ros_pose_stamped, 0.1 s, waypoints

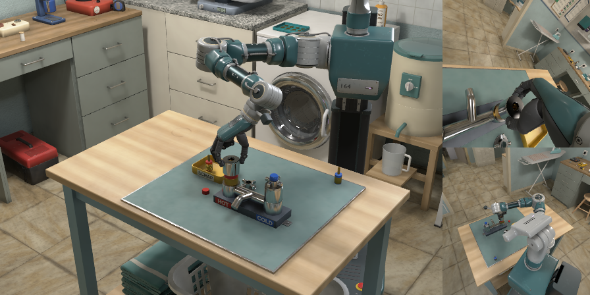R 531 -316 149, -1 0 -100, 37 -93 0, 45, tips 15 16 124, 24 76 125, 7 76 125, -10 43 56, -22 42 51. Base. Camera 2014 59 1001, -85 -23 -47, -26 97 -1
pose: {position: {x: 0.5314, y: -0.3159, z: 0.1490}, orientation: {x: -0.982, y: -0.190, z: 0.002, w: 0.002}}
gripper: {position: 0.0446}
thumb: {thumb_x: 0.0154, thumb_y: 0.0164, thumb_z: 0.1243}
index: {index_x: 0.0240, index_y: 0.0760, index_z: 0.1252}
middle: {middle_x: 0.0068, middle_y: 0.0761, middle_z: 0.1251}
ring: {ring_x: -0.0099, ring_y: 0.0434, ring_z: 0.0557}
little: {little_x: -0.0219, little_y: 0.0417, little_z: 0.0510}
base: {forward: 0.0000, left: 0.0000, turn_left: 0.000}

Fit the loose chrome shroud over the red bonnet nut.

pose: {position: {x: 0.5319, y: -0.3160, z: 0.1421}, orientation: {x: -0.982, y: -0.189, z: 0.001, w: 0.002}}
gripper: {position: 0.0311}
thumb: {thumb_x: 0.0152, thumb_y: 0.0293, thumb_z: 0.1221}
index: {index_x: 0.0234, index_y: 0.0693, index_z: 0.1242}
middle: {middle_x: 0.0068, middle_y: 0.0693, middle_z: 0.1233}
ring: {ring_x: -0.0100, ring_y: 0.0436, ring_z: 0.0555}
little: {little_x: -0.0216, little_y: 0.0417, little_z: 0.0510}
base: {forward: -0.0001, left: 0.0000, turn_left: -0.001}
